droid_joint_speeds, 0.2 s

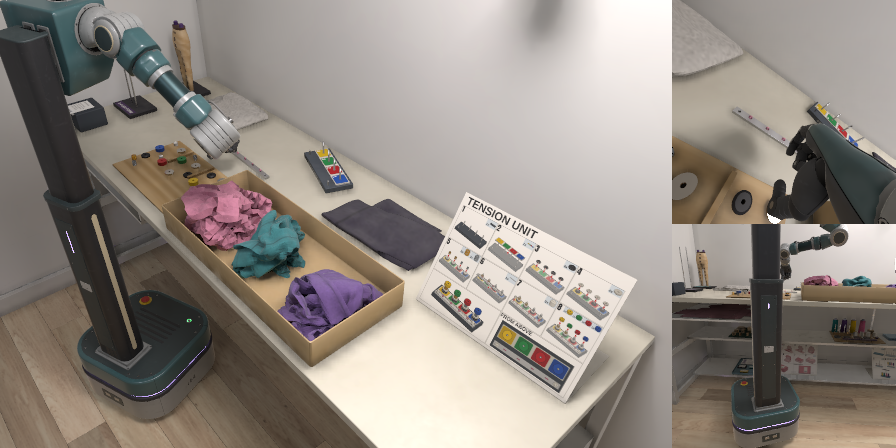R joints -6 56 -46 127 -7 -73 91, 337 -207 878, 2 5 -100, 92 -40 0, 23, tips 17 21 106, 17 73 107, 6 43 74, -10 40 66, -22 39 59. Torso joints 855. Base. Camera -912 -1323 1827, 70 39 -60, 48 -87 0

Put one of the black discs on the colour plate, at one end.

[-0.07, -0.48, -0.40, 0.08, -0.56, -0.43, -0.19, 0.76, 0.000, 0.000, 0.000, 0.000, 0.000, 0.000, 0.000, 0.000, 0.000, 0.000, 0.000, 0.000, 0.000, 0.000, 0.000, 0.000, 0.000, 0.000, 0.00]
